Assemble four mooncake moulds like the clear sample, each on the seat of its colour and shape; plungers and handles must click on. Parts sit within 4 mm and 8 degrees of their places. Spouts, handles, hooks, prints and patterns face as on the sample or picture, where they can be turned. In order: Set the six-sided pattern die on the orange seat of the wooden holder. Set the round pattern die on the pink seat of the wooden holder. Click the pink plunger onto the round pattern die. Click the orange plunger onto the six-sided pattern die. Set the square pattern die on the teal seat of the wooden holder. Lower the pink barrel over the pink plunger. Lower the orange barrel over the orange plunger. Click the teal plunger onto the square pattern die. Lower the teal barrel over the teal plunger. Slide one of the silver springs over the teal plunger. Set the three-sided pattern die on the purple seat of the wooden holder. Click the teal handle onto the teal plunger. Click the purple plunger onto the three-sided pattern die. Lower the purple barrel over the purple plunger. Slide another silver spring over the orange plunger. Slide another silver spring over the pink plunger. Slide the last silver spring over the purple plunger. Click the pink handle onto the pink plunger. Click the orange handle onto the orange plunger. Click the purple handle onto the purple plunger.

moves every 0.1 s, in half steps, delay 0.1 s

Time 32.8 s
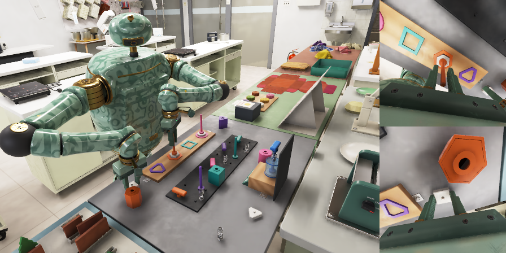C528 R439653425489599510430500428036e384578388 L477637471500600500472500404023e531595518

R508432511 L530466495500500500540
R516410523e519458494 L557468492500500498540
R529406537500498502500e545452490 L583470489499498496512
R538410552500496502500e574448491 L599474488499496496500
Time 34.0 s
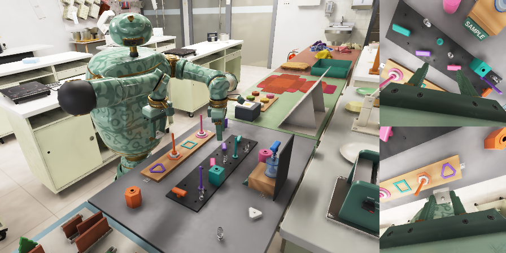C528 R465615457488599508436498423036e428552393 L530625464508600500478502403067e541588532

R570504593502496500500 L609504484499496492500
R569516589502494498500 L607508483499496492500
R564530586502494498500 L604516481497496492500e481524475
R562546582502494498500 L603524484497496492500
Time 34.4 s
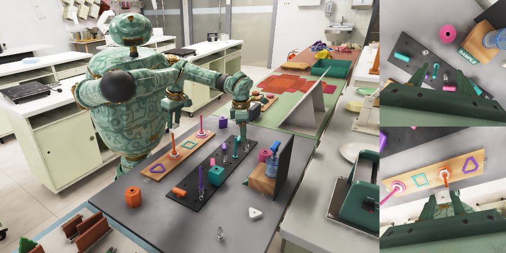C528 R480617476487599508439498420036e450550407 L553626460512599500481502402067e540590530

R554566572 L593538487
R545582559502496498500 L577548488499498494500
R532592545500496498500 L549548491499498494500
R522594531 L523536494
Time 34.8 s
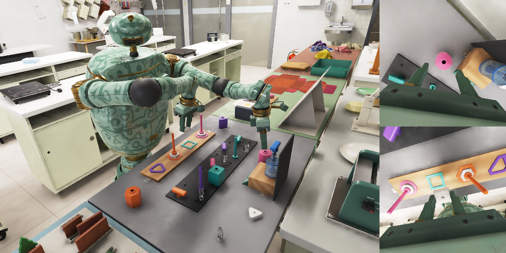C528 R490631489487599507442498418036e466559420 L571635458514599500483502402067e536593524

R509574515 L506518497
R503552506 L500506498
R500526502
hold
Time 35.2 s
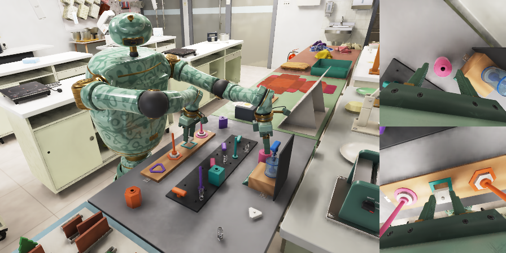C528 R492645492487599507443499418036e470571425 L573639458515599499483502402067e535595523

hold
R498500500
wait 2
R500512500 L498518500
R500522498 L496536499
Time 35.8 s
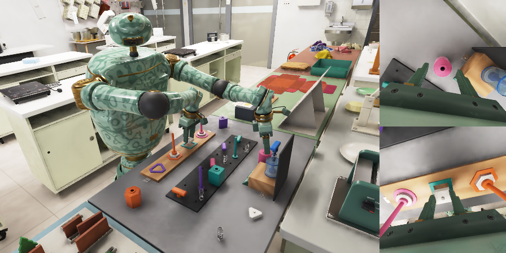C528 R492645492488599507443499418036e470572425 L573639458515599499483502402067e535595523

R500522498 L498544498
R502514500 L498538500
R500510502 L498526502
R498508500 L500512500
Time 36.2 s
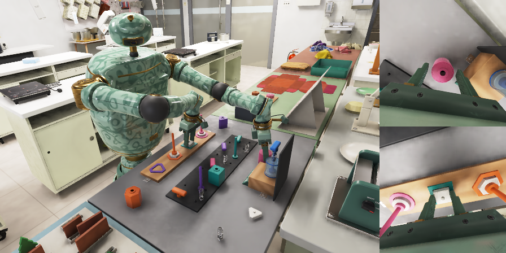C528 R493649492487599507443499418036e470575425 L572647458515599499483502402067e533598523

R498504500 L500504500
hold
R500502500500498500500
hold
hold
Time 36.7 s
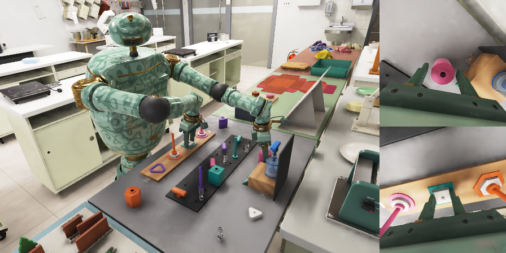C528 R493650492487599507443499418036e470575425 L572648458515599499483502402067e533599523

R500500500
hold
hold
hold
R498500500500500500514 L500498500500500500474
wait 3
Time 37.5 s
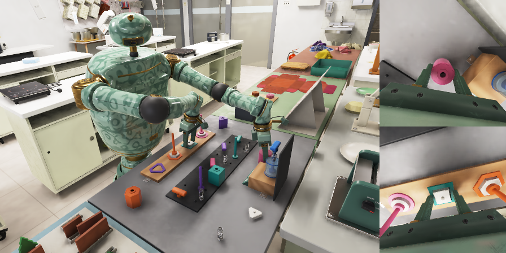C528 R493650492487599507443499418050e470576425 L572648458515599499483502402049e533599523

R500498500
R500484500 L498486502
R500466498500500500516 L496470503
R498446476 L482448515500494500500
R498432445500500498500 L463434533500486500500
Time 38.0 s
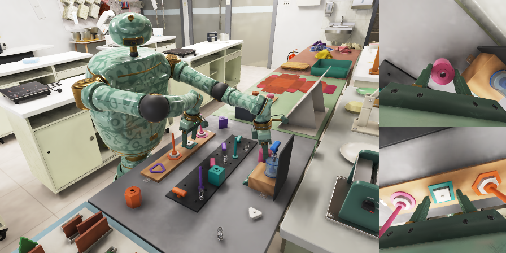C528 R493647491487599507443499418066e470573425 L572646458515599499483502402049e534598524

R493434418 L448430548500476500500
R489448404497498496500 L439438558500468502500
R483462395495498497500 L434446561502464502500
R477470392495498497500 L432452563502464502500
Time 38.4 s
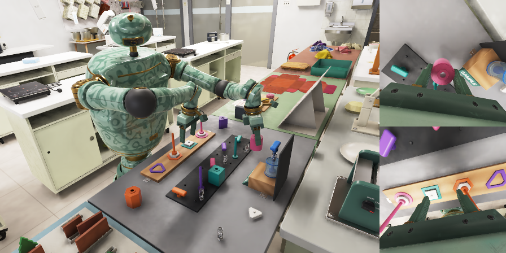C528 R492634476489599507444500417066e461564413 L563632466517599500498500400049e539598534

R468478390497496496500 L430456563502462502500
R462484391497496496500 L432460563503462504500
R456488392495498497500 L432462563503462504500
R451492395495498497500 L434466563501462504500
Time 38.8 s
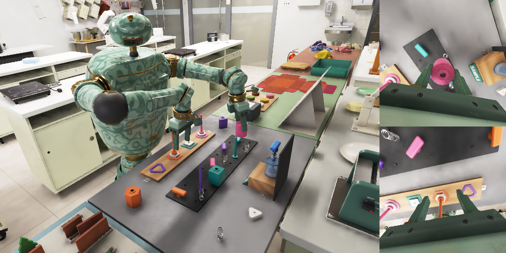C528 R486629454492600505445500416066e443562398 L549623479517599504525500403049e546586546

R445496396495498497500 L432466563500462502500
R439500399495498497500 L430468563502462502500
R434504404495496497500 L430470563502462502500
R429508409497496496500 L430472565500462502500e498444535
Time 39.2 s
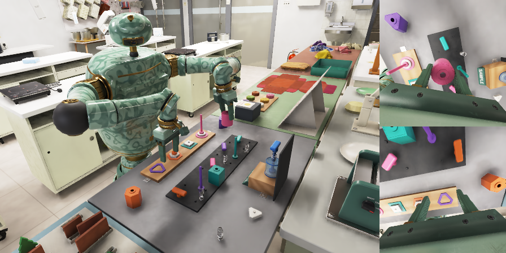C528 R475628433495600503446500416066e420564388 L536616491515599508549500413049e549573555

R424510414497498496500 L427474566500462502500e498452535
R420514417495498497500 L423476569502462502500
R417524425 L423484569502464502500
R419530435498498498500 L427494566500468502500
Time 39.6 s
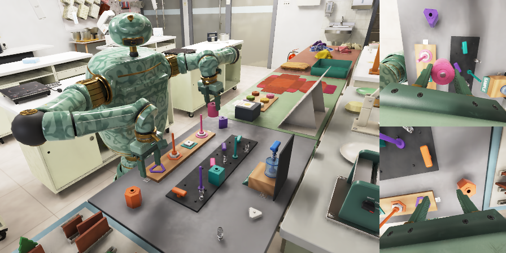C528 R459630415498600501448500414066e394569386 L521611505512599511571500429049e548562562

R437532452498498498500 L442506553500478502500
R461528475 L467516530502488502500
R484520489 L486514513
L497508505500498502500
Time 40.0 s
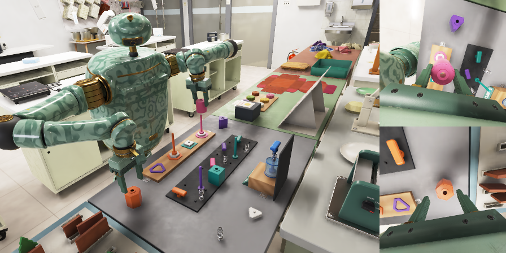C528 R446636405500600500450500414066e377573390 L509611515510599513581500442049e547557566

L498500502
hold
hold
hold
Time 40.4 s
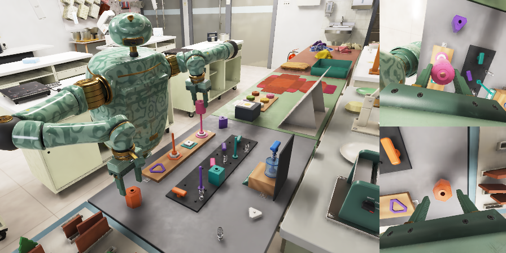C528 R446637405499600500449500414066e376574390 L509612516509599513582501442049e547557566

R500510500 L500522502
R498522500 L501548504e508546497
R500530500498500500500 L500566502
R500532500 L498570500
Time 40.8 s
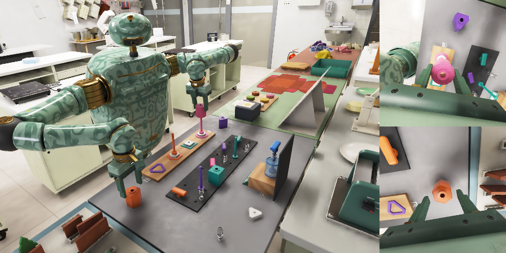C528 R446641405499600500449500414066e376574390 L509619516509599514582501442049e548562566

R498528500 L498558500
R498522502 L498542502
R500514502 L500544502
R500508500 L500552500
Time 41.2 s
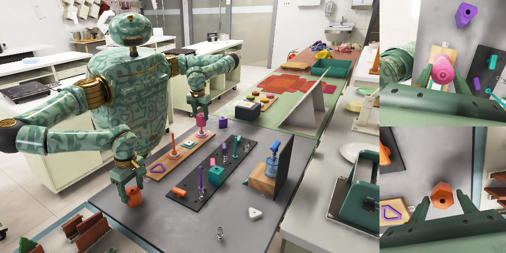C528 R446646405499600499449499414066e377576390 L509631516509599514582501442049e549572565

R500504500 L500550500
L498540500e496542501
L498526500
L500518500
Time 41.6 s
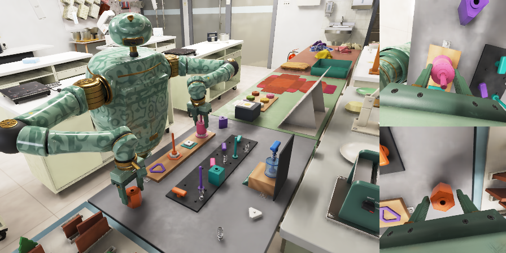C528 R446647405499600499449499414066e378576389 L509641516509599514582501442049e549581565

L500512500
L500508502
L500504500
hold
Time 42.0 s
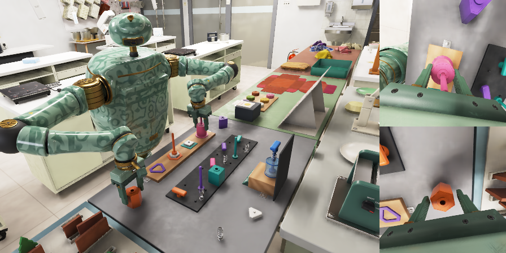C528 R446647405499600499449499414066e378576389 L509643516509599514582501442049e548584566

hold
hold
R498498500500500500474 L500500500500500500513
hold
hold
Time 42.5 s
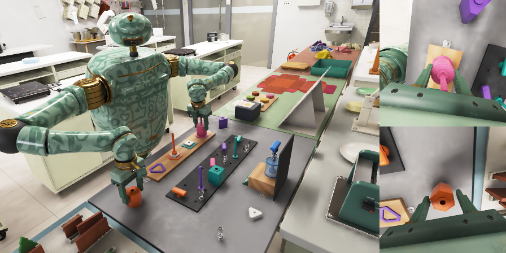C528 R446647405499600499449499414049e378576390 L509643516509599514582501442057e548584566

R500500500 L498500502
R500492500 L498490502
R500476502500500500492 L498474500
R507460517500504500500e506484497 L500446500
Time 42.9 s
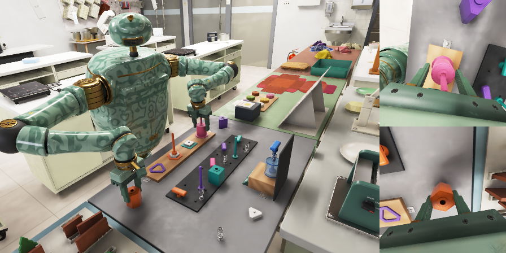C528 R446647405499600499449499414047e377576390 L509643517509599514582501442062e548584566

R517446540500510500500e525476491 L500418500
R529438562500514500500 L505402493
R537438579500520500500 L514400477500498500500
R538442585500524500500 L531414456498492502466
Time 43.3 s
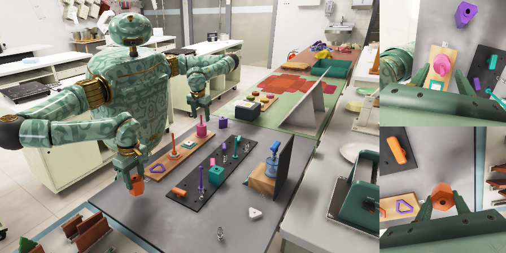C528 R449636412500600499444499417047e382572388 L509628516509599514582500442062e549570565

R538444589502524500500 L545436435495488505500
R543446592502526500500 L555460419493484505500e499492470
R543448592502526500500 L561478412492482503500e501512459
R543450594502528500500 L563492409492482503500e499518451
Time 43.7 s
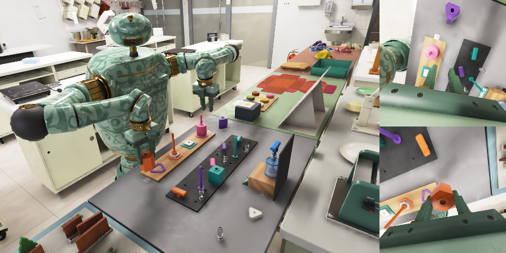C528 R458625429500600498431499428047e401563386 L518614503505599511586501449028e548561561

R544452596502528500500 L563504407490482502500
R544456596502526500500 L563514409490482502500
R546458597502524500500 L563524409490482502500
R546464597502524500500 L560534414490482502500
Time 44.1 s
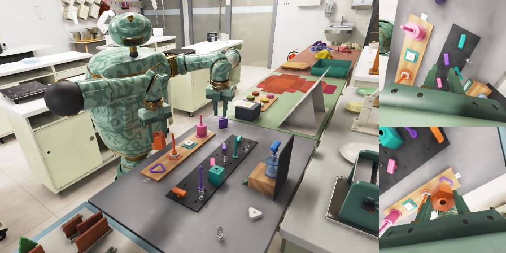C528 R467615448500600498418499443047e424550393 L531614484502600507592501460028e547565550

R544474596502522498500 L555544421492484499500
R535490579502516498500 L542546440494488499500
R523508551 L524542465
R512514524504504499500 L509530484496498499500
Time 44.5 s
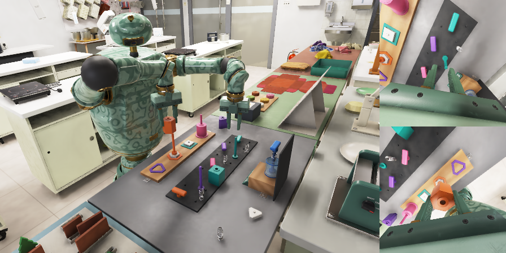C528 R475610467500600497410499456047e442540406 L542622469499600503596501471028e545573539

R504508509 L503516495498498498500
hold
hold
hold
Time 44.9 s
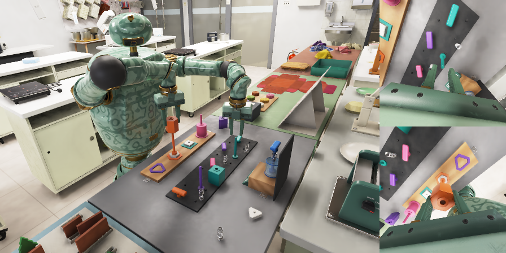C528 R477612470500600499409500458047e445541408 L543626467500600502596501472028e545576538

R500500500
L498500500
R500500500
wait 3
R498524500 L500518500
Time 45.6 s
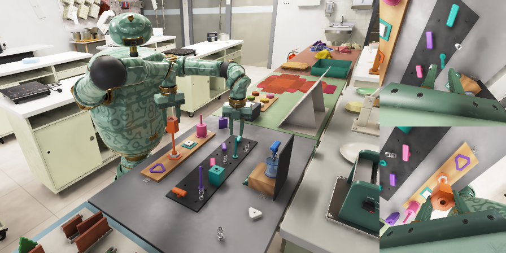C528 R477612470500600499409500458047e445541407 L543626467500600502596500472028e545576538

R498548500500502500500 L500536500
R498566500 L498552500e496542503
R500570500 L498554500
R498558500500500500500 L498548500
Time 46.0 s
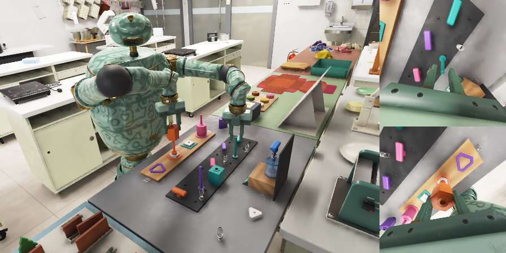C528 R477622470500600499409499458047e448546407 L543634467500600502596501472028e544581538

R498544500 L500540500
R498544500 L500526500
R500550502 L498514502
R500550500 L498506500
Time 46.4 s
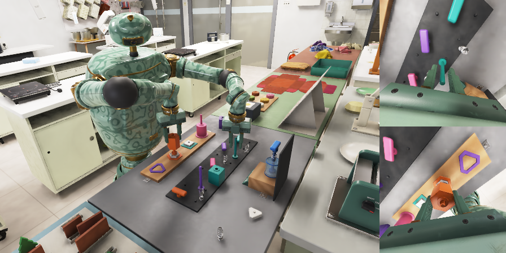C528 R477634470500600499409499458047e452554406 L543642467500600502596500472028e544587538

R500540500
R498528500
R498518500
R498512500
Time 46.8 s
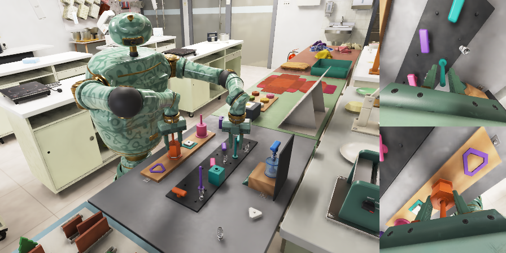C528 R477641469500600499409499458047e454561406 L543642467500600502596500472028e543587538

R498508500
hold
hold
R498502502500500500514 L500498502500500500472
hold
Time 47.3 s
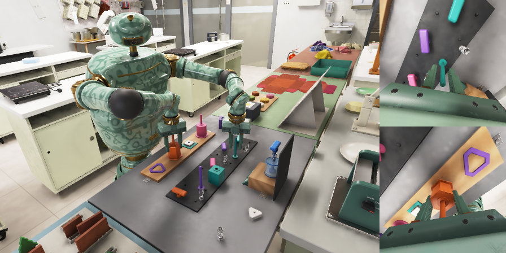C528 R477643469500600499409499458047e454562406 L543642467500600502596500472028e543587538

hold
R500498500
R500496500
R500480500
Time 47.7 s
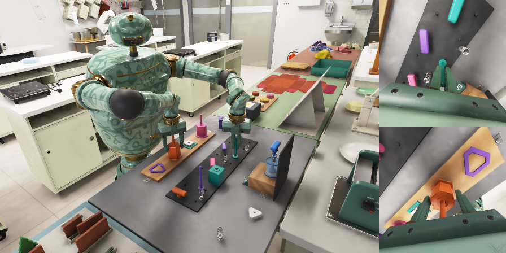C528 R477643470500600499409499458061e454563407 L543642467500600502596500472009e544587538

R502460498500502500500
R512436488500508500500
R526424473500516500503
R540428460500526500500
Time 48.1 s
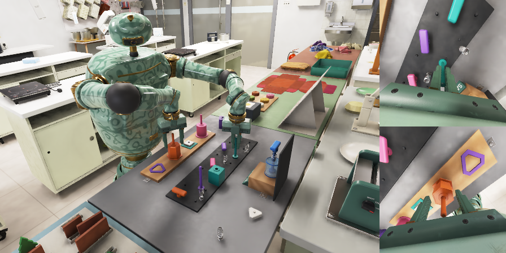C528 R478635468500600499408499460061e452557406 L543642467500600502596500472009e544587538

R550442452500534500500
R554460448500538500500
R553472446498540500500
R553480446498540500500
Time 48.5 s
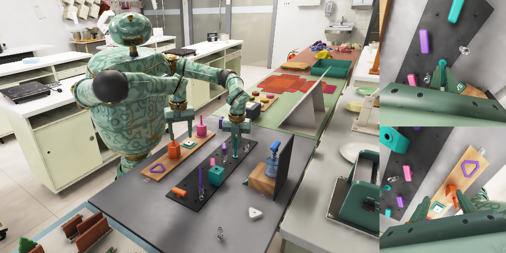C528 R488623459500600499402500482064e446549404 L543642467500600502596500472009e544587538

R554486448500538500500 L498496500
R553494446500538498500 L498480500
R555498445500540498500 L492462503
R554504448498540498500 L468444516500494500500
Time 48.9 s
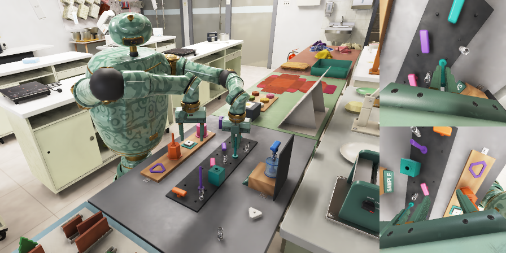C528 R499620448499600499401499510064e445548404 L543641467500600502596500472009e544586538

R554510448498538500500 L443436533500488500500
R553520446498538500500 L421444545500484500500
R553530446500538498500 L406458552500478502500
R548546453500536498500e524528510 L398474553503476504500
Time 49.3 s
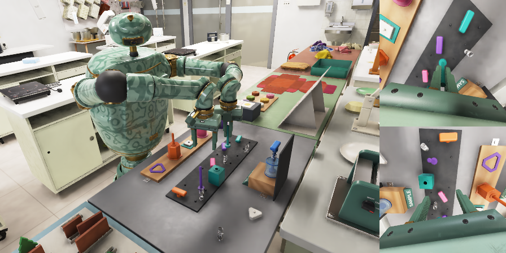C528 R510622436499600499408499538064e448550405 L533629472501600500598499479009e546577543

R541556458500534498500 L396482555502476502500
R528554473498522498500 L397490557500476502500
R512542488 L397498557500476502500e498478498
R502524500 L398512555502478502500e498492486
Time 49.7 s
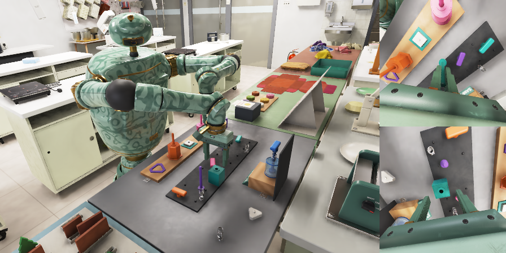C528 R519632427499600499419500558064e453557407 L512625483501600500600499496009e547569546

L405526550502480502500e493498475
L435532534500486502500
L463530519
L485520509500498502500
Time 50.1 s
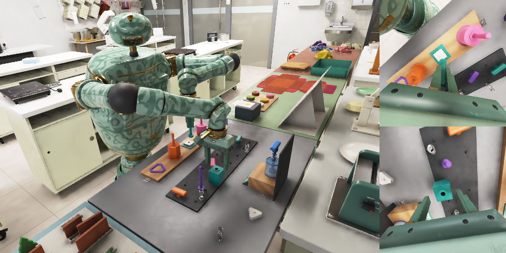C528 R519635427500600499419501558064e454559407 L495629492501600501600499510009e546568542

R500500500 L496508503
hold
hold
hold
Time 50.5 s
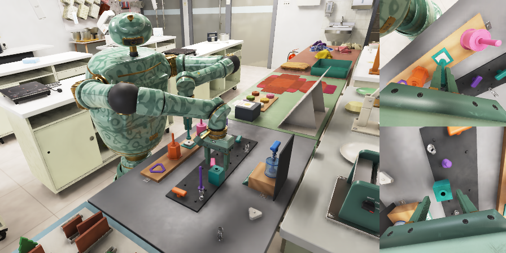C528 R519636427500600499419501558064e454559407 L493631493500600501599500510009e546570542

hold
R498510500 L498510500
R498522500 L498522500
R500530500 L500526500
R500530502 L500520500
R498528502 L498520502
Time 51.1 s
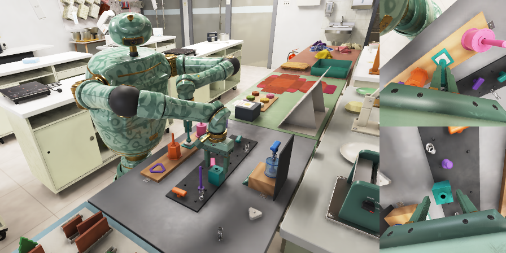C528 R519639427500600499419500558064e454561407 L493635493500600501599500510009e546573542

R498522500 L498524500500500500500
R500514500 L498526500
R502510498 L498534500
hold
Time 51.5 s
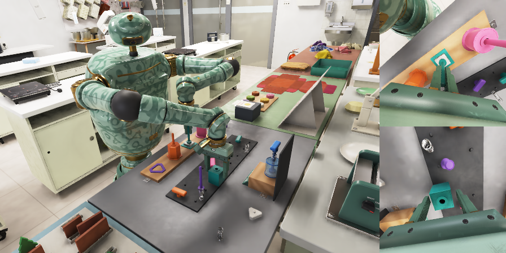C528 R519644427500600498418501558064e455564407 L493637493501600501599499510009e546574541

hold
L498518502
L498504502
R500498500 L498502502
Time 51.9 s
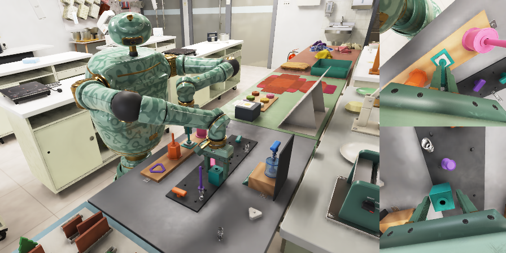C528 R519645427500600498419501558064e455565407 L493637493501600501599499510009e546574542

L498500500
hold
hold
R500498500500500500473 L498500502500500500514
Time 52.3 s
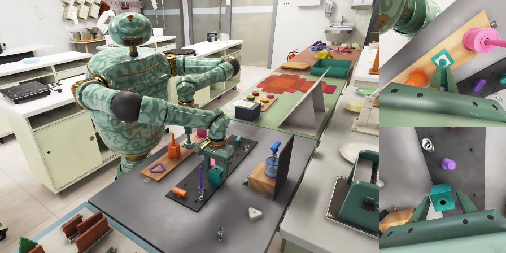C528 R519645427500600498419501558064e455565407 L493637493500600501599500510009e546574541

hold
hold
L500500500
L500498500
R498500500500500500492 L500484500
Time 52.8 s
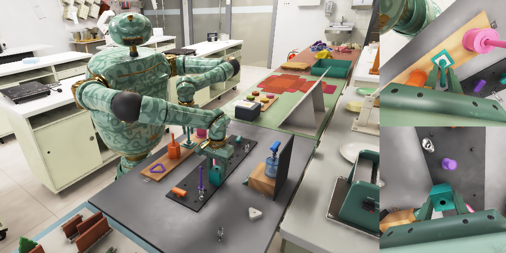C528 R519645427500600498419501558044e455565407 L493637494500600501599500510023e546574542

L500464500e500478502
L498436500e498456502
L500418500
L515422495
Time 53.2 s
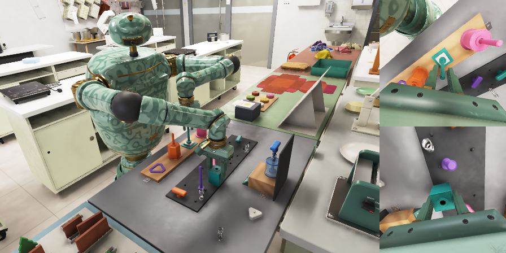C528 R519645427500600499419500558044e455565407 L493630493500600501599500510023e546569542

L533440490500500500512
L562466485
R500496502 L587488476
R500484502 L601506474e512534534
